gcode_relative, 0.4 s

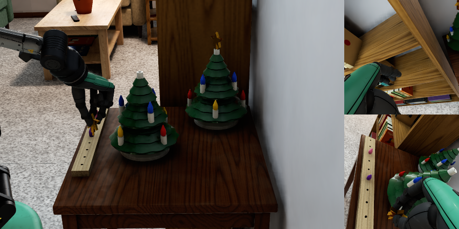R 359 -487 123, 1 -1 -100, 79 62 0, 4, tips 15 37 124, 24 55 125, 6 55 125, -10 41 57, -21 40 53. L 490 -84 323, 0 0 -100, -100 0 0, 96, tips 15 12 123, 21 -106 124, 4 -106 125, -13 -107 122, -28 -104 102. Camera 169 -1526 605, 31 85 -42, 93 -36 -3

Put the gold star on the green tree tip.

T1 G91 G1 X29.1 Y7.1 Z37.5 A0.3 B-0.1 C-16.3 S0.0
T1 M100 (ring) 0.4 1.7 -0.5
